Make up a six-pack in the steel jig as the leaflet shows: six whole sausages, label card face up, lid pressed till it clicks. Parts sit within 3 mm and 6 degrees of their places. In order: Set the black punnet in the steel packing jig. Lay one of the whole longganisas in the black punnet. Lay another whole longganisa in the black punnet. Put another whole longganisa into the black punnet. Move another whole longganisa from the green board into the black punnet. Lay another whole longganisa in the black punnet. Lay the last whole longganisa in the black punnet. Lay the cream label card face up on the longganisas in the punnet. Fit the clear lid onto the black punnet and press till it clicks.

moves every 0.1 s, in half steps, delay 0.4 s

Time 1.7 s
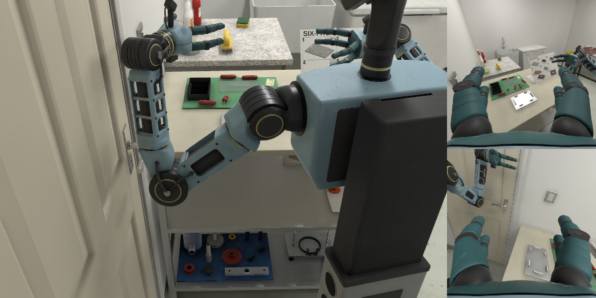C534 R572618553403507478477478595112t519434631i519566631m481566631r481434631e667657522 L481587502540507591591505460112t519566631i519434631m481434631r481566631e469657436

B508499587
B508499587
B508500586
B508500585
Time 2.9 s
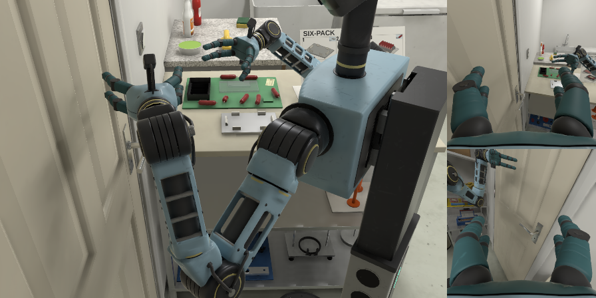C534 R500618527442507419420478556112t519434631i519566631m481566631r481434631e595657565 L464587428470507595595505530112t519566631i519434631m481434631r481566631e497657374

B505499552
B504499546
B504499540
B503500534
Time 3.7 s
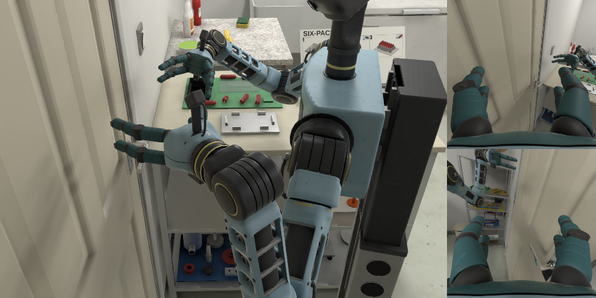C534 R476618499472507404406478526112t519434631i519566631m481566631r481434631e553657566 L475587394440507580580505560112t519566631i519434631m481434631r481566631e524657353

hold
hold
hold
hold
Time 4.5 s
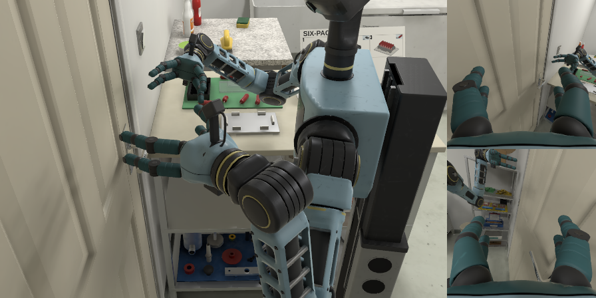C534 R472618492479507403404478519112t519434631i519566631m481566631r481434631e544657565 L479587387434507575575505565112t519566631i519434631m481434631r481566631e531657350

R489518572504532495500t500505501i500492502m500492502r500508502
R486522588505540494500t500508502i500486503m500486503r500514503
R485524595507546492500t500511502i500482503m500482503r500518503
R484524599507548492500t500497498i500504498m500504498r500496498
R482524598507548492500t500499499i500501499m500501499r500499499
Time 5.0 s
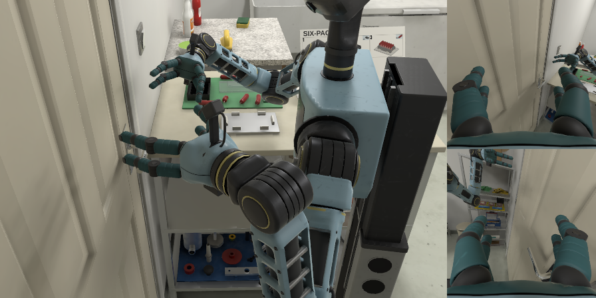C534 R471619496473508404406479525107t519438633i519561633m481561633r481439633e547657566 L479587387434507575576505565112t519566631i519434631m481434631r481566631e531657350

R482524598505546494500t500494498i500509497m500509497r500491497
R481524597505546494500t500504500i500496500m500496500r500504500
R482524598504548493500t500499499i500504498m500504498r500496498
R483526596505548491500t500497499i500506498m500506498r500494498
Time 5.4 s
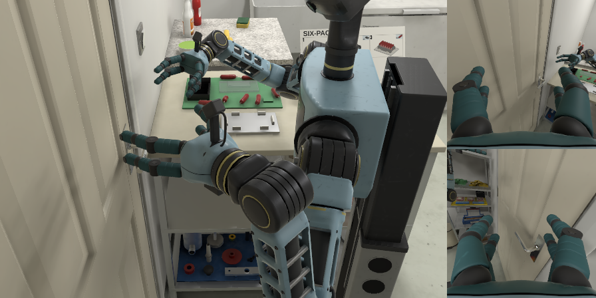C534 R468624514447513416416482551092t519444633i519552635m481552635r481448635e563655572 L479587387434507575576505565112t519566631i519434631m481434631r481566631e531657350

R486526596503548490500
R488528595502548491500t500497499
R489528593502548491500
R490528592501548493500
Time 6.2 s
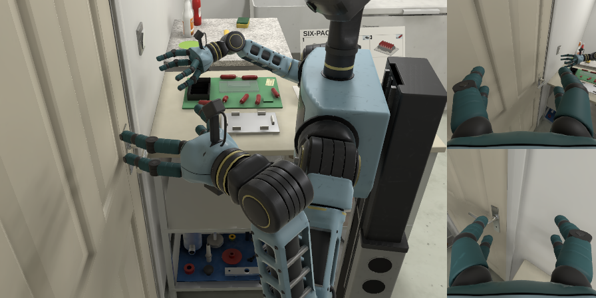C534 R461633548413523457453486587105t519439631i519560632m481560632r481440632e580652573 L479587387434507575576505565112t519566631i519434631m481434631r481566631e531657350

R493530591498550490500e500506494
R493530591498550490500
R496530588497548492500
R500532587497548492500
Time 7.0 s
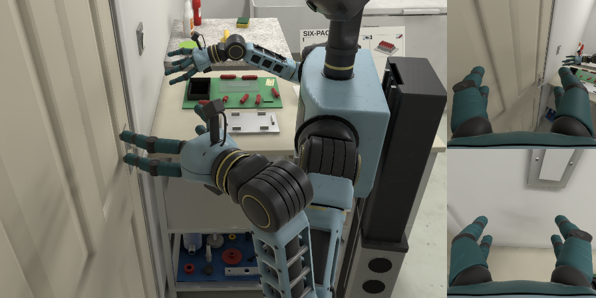C534 R459644580406532509506490599106t519439631i519561631m481561631r481439631e581655570 L479587387434507575575505565112t519566631i519434631m481434631r481566631e531657350

R509536579492548493500e466524484
R509536579492548493500e461520485
R509536579492550493500e455518485
R510538577492550493500
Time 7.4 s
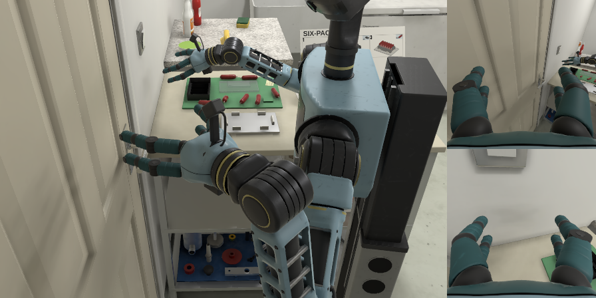C534 R460650595413537534533492594106t519439631i519561631m481561631r481439631e576661566 L479587387434507575575505565112t519566631i519434631m481434631r481566631e531657350

R512538576494550495500
R512536576493548496500
R514536575493548496500
R516538574491548498500e447502491
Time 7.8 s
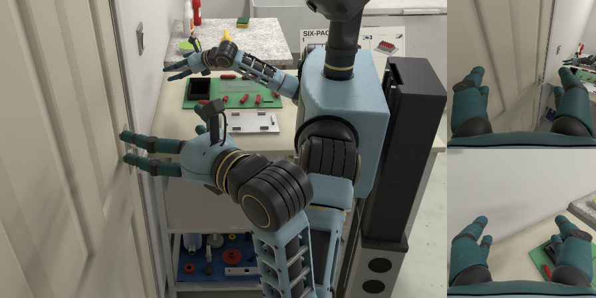C534 R461655608425541552555494584106t519439631i519561631m481561631r481439631e571663565 L479586387434507575575505565112t519566631i519434631m481434631r481566631e531657350

R520540572491548498500e448498493
R520540572492548501500e446494493
R521540571492548501500e441490492
R521540571492548501500e437486494
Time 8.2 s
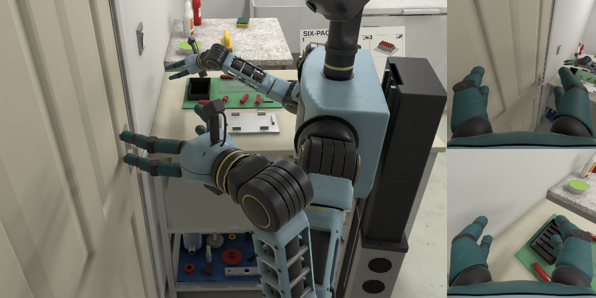C534 R464663623446546570578496562106t519439631i519561631m481561631r481439631e561665562 L479587387434507575575505565112t519566631i519434631m481434631r481566631e531657350

R521542571490548499500e433476498
R518540571490548499500e428468501
R520538569492548501500e425458504
R518536565493544499500
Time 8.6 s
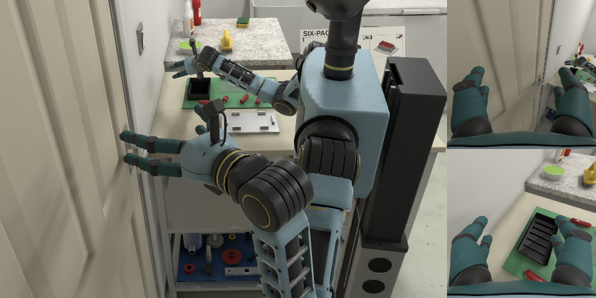C534 R468670636467550580592499538106t519439631i519561631m481561631r481439631e551664561 L479586387434507575575505565112t519566631i519434631m481434631r481566631e531657350

R515528550494534500500
R511518533496524499500
R505508515
R503502505
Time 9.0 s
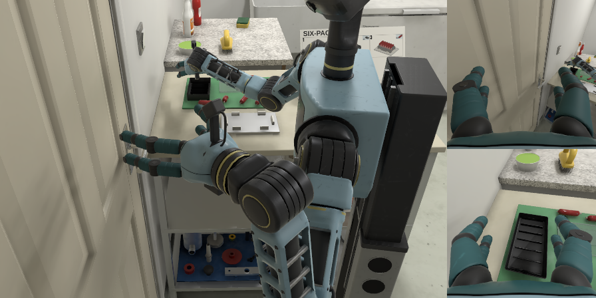C534 R472677649491555583599500511106t519439631i519561631m481561631r481439631e539657562 L479587387434507575575505565112t519566631i519434631m481434631r481566631e531657350

hold
hold
hold
hold
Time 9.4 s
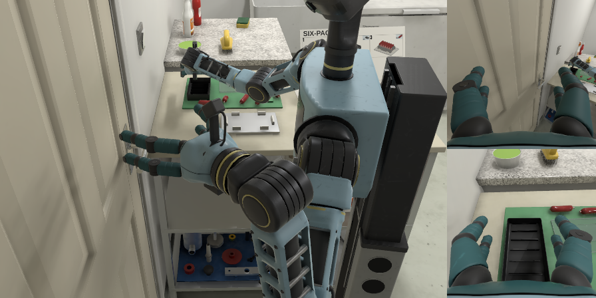C534 R474681655502557582600500497106t519439631i519561631m481561631r481439631e533652563 L479587387434507575575505565112t519566631i519434631m481434631r481566631e531657350

hold
R503498497
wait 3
R505510494
R509522489
R510536485499500502500
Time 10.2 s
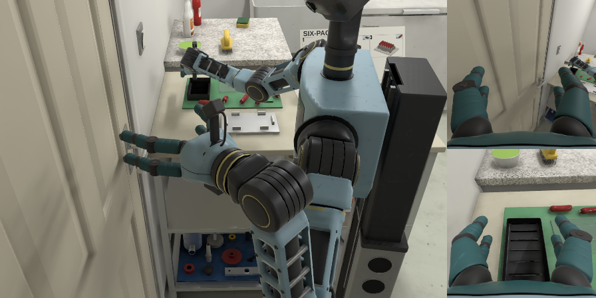C534 R474681655502557582600500497106t519439631i519561631m481561631r481439631e534652563 L479587387434507575575505565112t519566631i519434631m481434631r481566631e531657350

R511544484
R509546487
R507540492
R504530495
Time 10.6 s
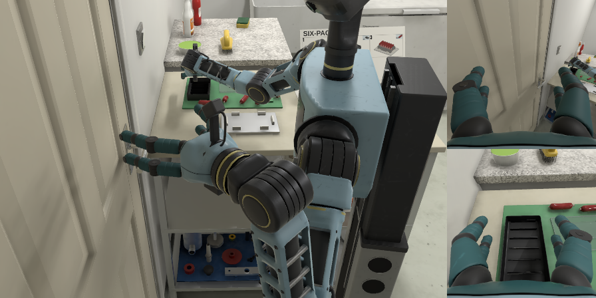C534 R475683654502557582600500497106t519439631i519561631m481561631r481439631e534653563 L479587387434507575575505565112t519566631i519434631m481434631r481566631e531657350

R504520498
R503510500500498500500
hold
hold
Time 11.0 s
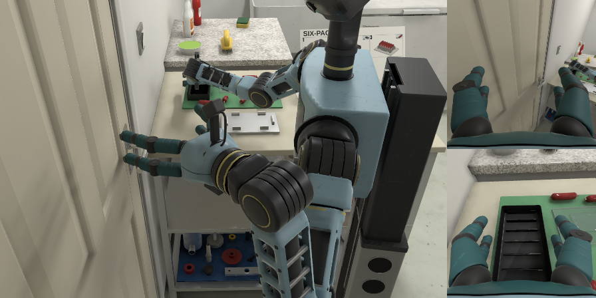C534 R476691652502558582600500497106t519439631i519561631m481561631r481439631e536657561 L479587387434507575575505565112t519566631i519434631m481434631r481566631e531657350

Rt500506500i500495500m500495500r500505500
Rt500512500i500489500m500489500r500511500
Rt500512500
Rt500501500i500499500m500499500r500501500
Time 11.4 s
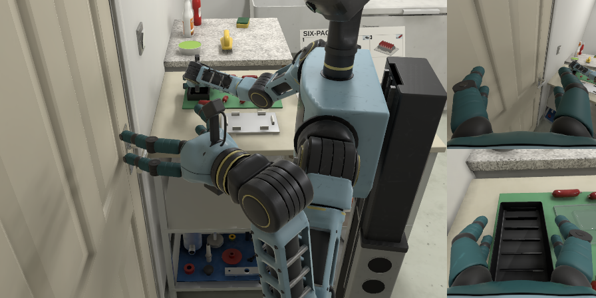C534 R476693652502558582600500498106t519439631i519561631m481561631r481439631e536657561 L479587387434507575575505565112t519566631i519434631m481434631r481566631e531657350

Rt500503501i500494501m500494501r500506501
Rt500507501i500487501m500486501r500514501
Rt500514501i500480501m500479501r500521501
Rt500511500
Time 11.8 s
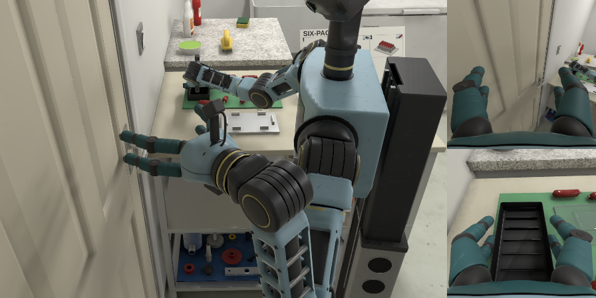C534 R476693652502558582600500498085t519450631i519552632m481553631r481447631e536657561 L479587387434507575575505565112t519566631i519434631m481434631r481566631e531657350

Rr500520501
Rt500492499i500511498m500496499r500504499
Rm500495499r500505499
Rm500494499r500506499
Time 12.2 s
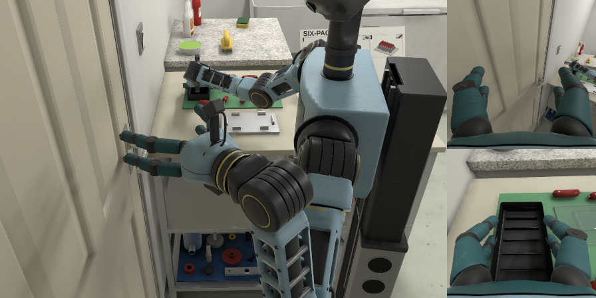C534 R476693652502558582600500498061t519460632i519537633m481552632r481448632e536657561 L479587387434507575575505565112t519566631i519434631m481434631r481566631e531657350

hold
Rm500492500r500508500
Rm500491501r500509501
hold
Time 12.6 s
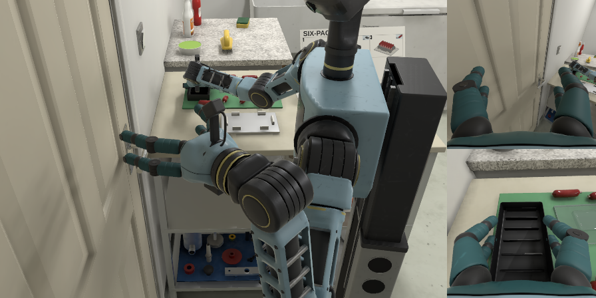C534 R476693652502558582600500498076t519453631i519545631m481552630r481448630e536657561 L479587387434507575575505565112t519566631i519434631m481434631r481566631e531657350

Rm500490501r500510501
Rm500489501r500511501
R501496498m500488501r500512501
R501488498
R503476497m500487501r500513501
R508454494500498500500m500486501r500514501
R515436489502492501500m500485501r500515501
R529424478502484501500
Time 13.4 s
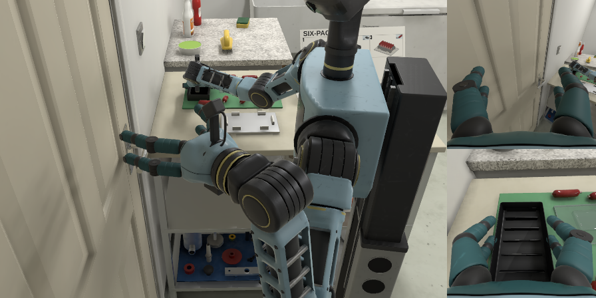C534 R476692652502558582600500498079t519452631i519547631m481552630r481448630e536657561 L479587387434507575575505565112t519566631i519434631m481434631r481566631e531657350

R543424465500476500500m500484502r500516502e583534511
R556426453500466500500m500483502r500517502
R565430442500458500500
R572434438500454500500m500482501r500518501
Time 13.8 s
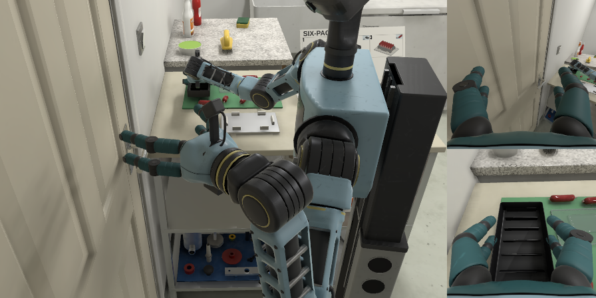C534 R477686651500558582600500500079t519452631i519547631m481552630r481448630e539658561 L479587387434507575575505565112t519566631i519434631m481434631r481566631e531657350

R574438435501454498500m500481501r500519501
R574446435501454498500
R574454435501452498500m500480500r500520500e610508476
R574464435500452500500r500521500e605504469
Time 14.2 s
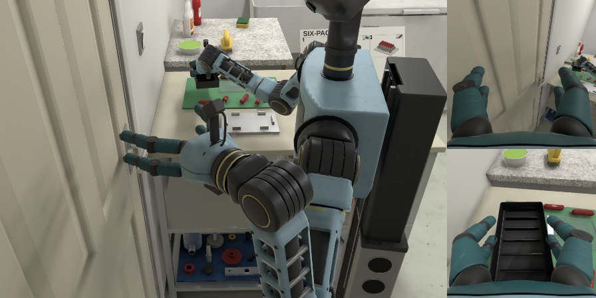C534 R486672642482557580598501521079t519452631i519547631m481552631r481448631e561666561 L479586387434507575576505565112t519566631i519434631m481434631r481566631e531657350

R574470435500452500500m500479500e602502461
R574480435498452499500m500478500r500522500e594500452
R574486435500452500500e592496445
R573498436500452500500m500477500r500523500
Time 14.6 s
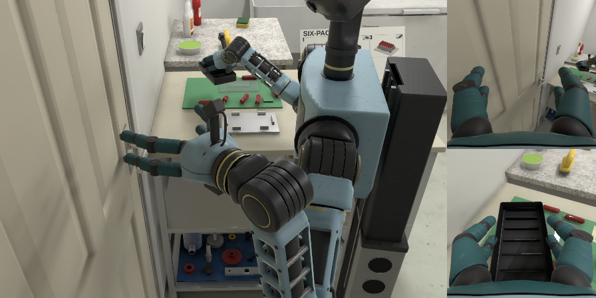C534 R498663630460557572588501548079t519452631i519548631m481551631r481449631e580669556 L479587387434507575576505565112t519566631i519434631m481434631r481566631e531657350

R573508436500452500500
R573518436500452500500m500476500r500524500
R573526436500452500500m500475499r500525499
R575534437500452500500
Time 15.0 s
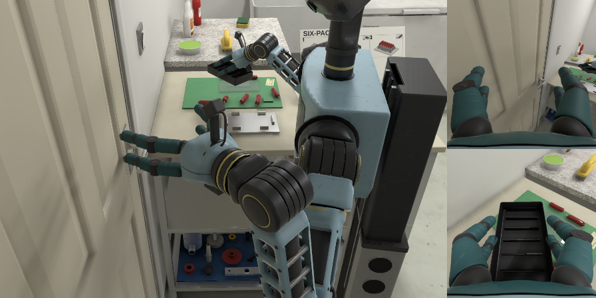C534 R508660619444557560573501568079t519452631i519548631m481551631r481449631e593669550 L479586387434507575575505565112t519566631i519434631m481434631r481566631e531657350

R572542438500452500500m500474499r500526499
R572548438500452500500
R572556438499452502500m500473499r500527499
R570560439497454500500
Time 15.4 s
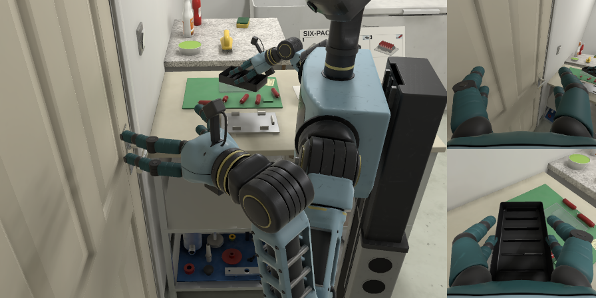C534 R521663606428557539548500588079t519452631i519548631m481551631r481449631e609666533 L479586387434507575575505565112t519566631i519434631m481434631r481566631e531657350

R567558444499456502500m500472499r500528499
R552546455500464500500m500471499r500529498
R537534469500474500500m500471498
R520520483498486499500m500470498r500530498
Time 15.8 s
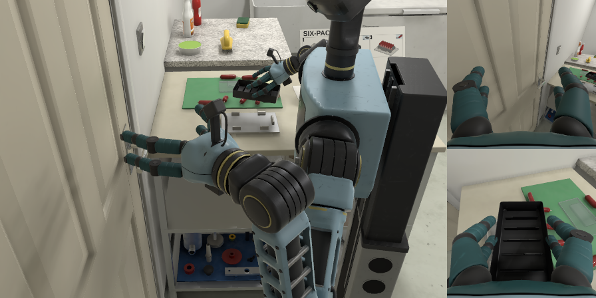C534 R532670596421557521525499597079t519452631i519548631m481551631r481449631e614664523 L479586387434507575575505565112t519566631i519434631m481434631r481566631e531657350

hold
Rm500469498r500531498
hold
Rm500468498r500532498
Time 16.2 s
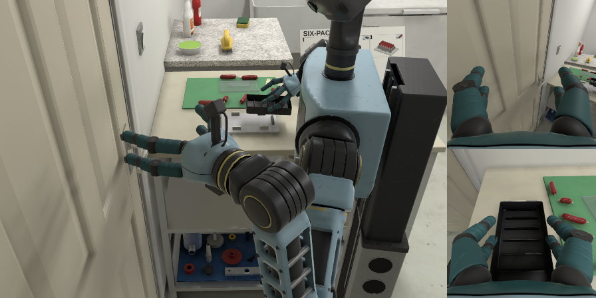C534 R541679586418557503503499600079t519452631i519548631m481551631r481449631e616662516 L479586387434507575575505565112t519566631i519434631m481434631r481566631e531657350

Rr500532497
Rm500467497r500533497
R500500503
R499502504m500466497r500534497
Rm500465497
Rr500535497
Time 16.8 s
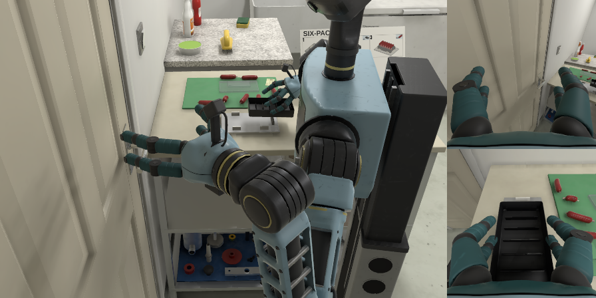C534 R542680585418557500500500600079t519452631i519548631m481551631r481449631e616662516 L479586387434507575575505565112t519566631i519434631m481434631r481566631e531657350

R500500500m500464496r500535496
Rr500536496
Rm500463496
R497500500r500537496
R489504501m500462496
R476508500r500538496
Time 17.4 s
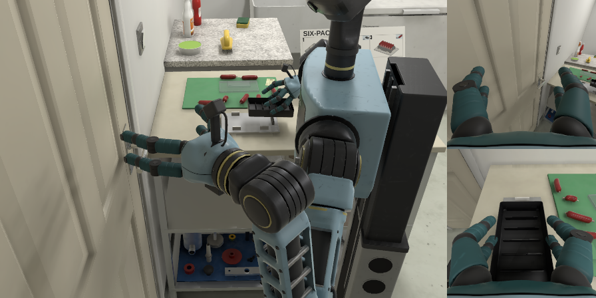C534 R542680586418557500500500600079t519452631i519548631m481551631r481449631e616662517 L479586387434507575575505565112t519566631i519434631m481434631r481566631e531657350

R460514500500500497500m500461495r500538495
R446518499500500494500r500539495
R436520501
R436522501501500496500m500460495
R439522500501500496500r500540495
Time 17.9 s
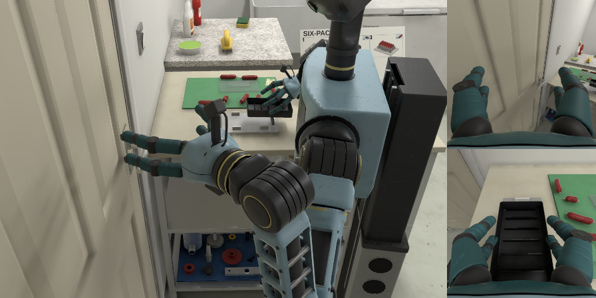C534 R540681586418557500500500600079t519452631i519548631m481551631r481449631e616663517 L479586387434507575575505565112t519566631i519434631m481434631r481566631e531657350

R450524500501500496500
R466526500m500459495r500541495
R483528498
R493528499
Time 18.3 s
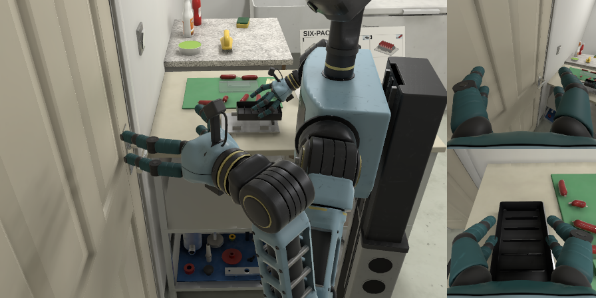C534 R529685586420560500500500600079t519452631i519548631m481551631r481449631e612666523 L479586387434507575575505565112t519566631i519434631m481434631r481566631e531657350

R498524499m500458495r500542495
R500520500
R498516499m500457494
R498510499r500542494
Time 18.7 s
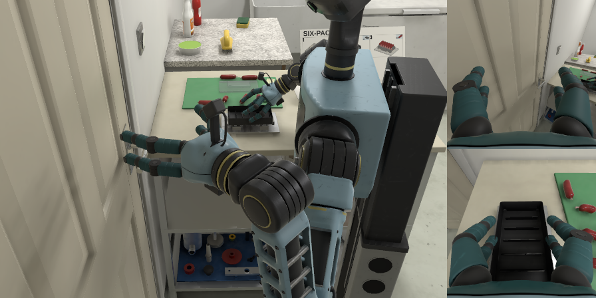C534 R523689586421561500500500600079t519452631i519548631m481551631r481449631e610667525 L479587387434507575575505565112t519566631i519434631m481434631r481566631e531657350

Rm500456494
hold
Rm500455494
Rr500542494
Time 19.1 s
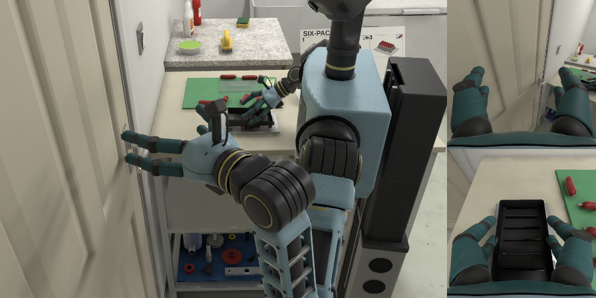C534 R523691586420561500500500600079t519452631i519548631m481552631r481450631e610667524 L479586387434507575575505565112t519566631i519434631m481434631r481566631e531657350

R498508499m500454494
R500506500r500543494
R501504498
R503504500
hold
R503502500
R503504500r500544494
hold
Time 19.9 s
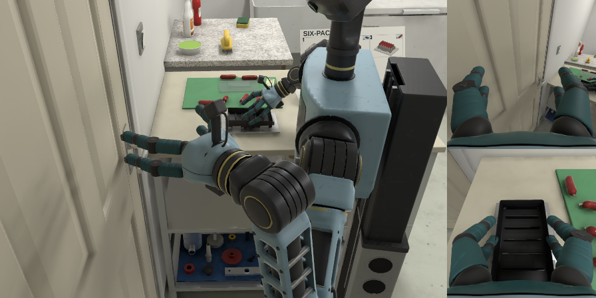C534 R523692586421561500500500600079t519452631i519548631m481552631r481450631e610667524 L479587387434507575575505565112t519566631i519434631m481434631r481566631e531657350

hold
Rt500493500i500507501m500459498r500538498
Rt500482500i500518500m500471506r500528506
Rm500474507r500523507
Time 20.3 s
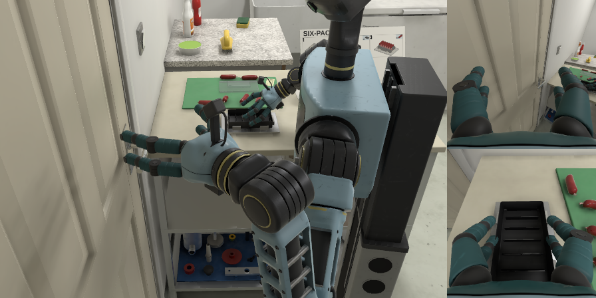C534 R524692586421561500500500600079t519452631i519548631m481552631r481450631e610667524 L479586387434507575575505565112t519566631i519434631m481434631r481566631e531657350

Rm500478507r500520507
Rm500479505r500517504
Ri500502500m500481504r500514503
Rm500483503r500512502
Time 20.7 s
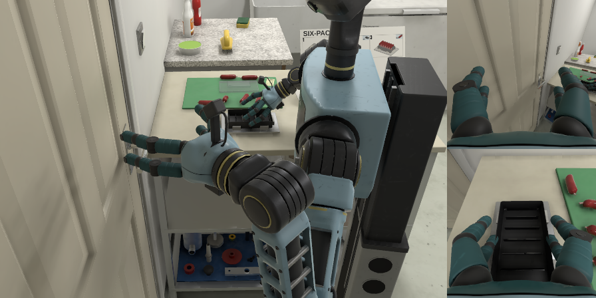C534 R524692586421561500500500600108t519437632i519561632m481553634r481450635e610667524 L479586387434507575575505565112t519566631i519434631m481434631r481566631e531657350

Rm500485503r500509502
Rm500487502r500506501
Rm500490502r500504501
Rm500492501r500501500
Rm500494501r500499499
Rm500496500r500497498
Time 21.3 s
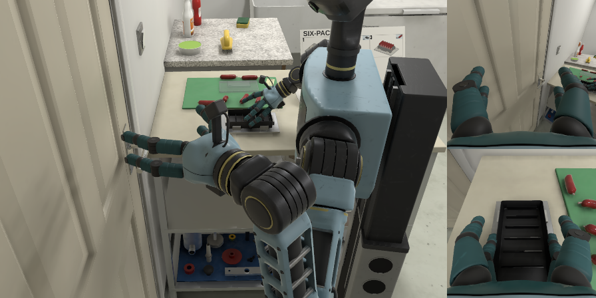C534 R524692586421561500500499600112t519434631i519566631m481555636r481447636e610667524 L480586387434507575575505565112t519566631i519434631m481434631r481566631e531657350

Rm500498500r500496498
Rm500500499r500494498
Rm500502499r500493497
Rm500503499r500493497
Rm500504499r500494498
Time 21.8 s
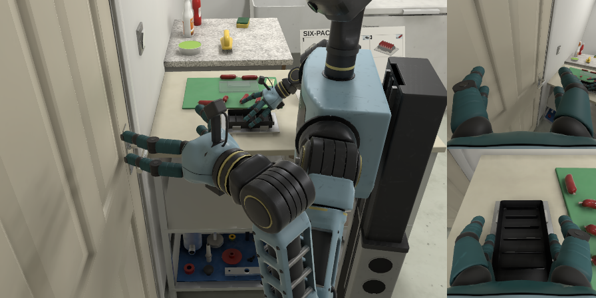C534 R524692586421561500500499600112t519434631i519566631m481556635r481443634e610667524 L479586387434507575575505565112t519566631i519434631m481434631r481566631e531657350

Rm500505499
Rm500505498
Rm500505498
hold
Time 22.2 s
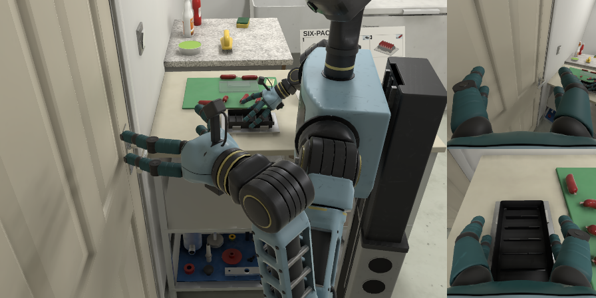C534 R524692586421561500500499600112t519434631i519566631m481559633r481436632e610667524 L479586387434507575575505565112t519566631i519434631m481434631r481566631e531657350

R500498500
R500490500
R500478500m500501500
R502460501
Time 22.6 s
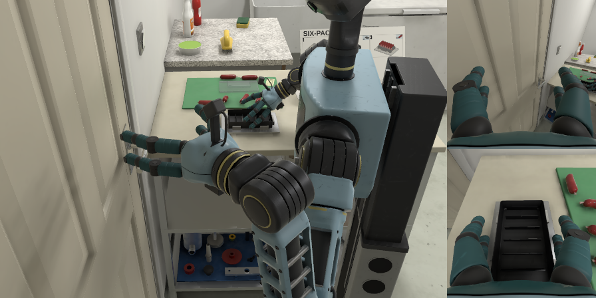C534 R524693586421561500500500600112t519434631i519566631m481564632r481434631e610667524 L479586387434507575575505565112t519566631i519434631m481434631r481566631e531657350

R502446501
R500448500
R500458500
hold
